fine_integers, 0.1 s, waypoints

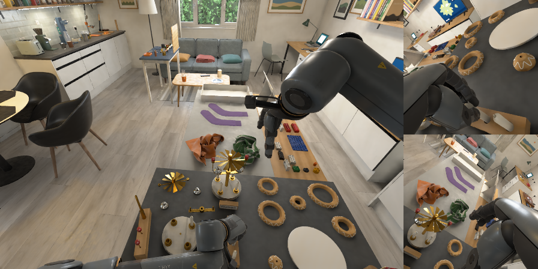R 538 -91 484, 0 0 -100, 100 0 0, 96, tips 17 -13 122, 29 106 123, 6 107 125, -18 107 121. L 439 -55 84, 6 -5 -100, -76 65 -8, 2, tips 17 -40 123, 24 -58 124, 6 -58 124, -13 -41 64. Base. Camera 135 15 791, 78 14 -62, 17 -98 0
53825,-9116,48444,-22201,-22212,4,9600,1683,-1271,12193,2906,10596,12349,560,10700,12461,-1797,10679,12108,43918,-5496,8367,-12981,28156,-1067,164,1750,-3965,12288,2449,-5786,12408,560,-5771,12447,-1322,-4074,6359,0,0,0

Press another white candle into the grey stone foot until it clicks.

53903,-9059,48418,-22203,-22214,4,9600,1682,-1266,12195,2905,10593,12351,560,10697,12462,-1797,10676,12109,43222,-1557,12367,-13033,28206,-1105,0,2033,-6581,11089,2347,-4423,11858,560,-4315,11690,-1323,-4078,5998,15,0,-11
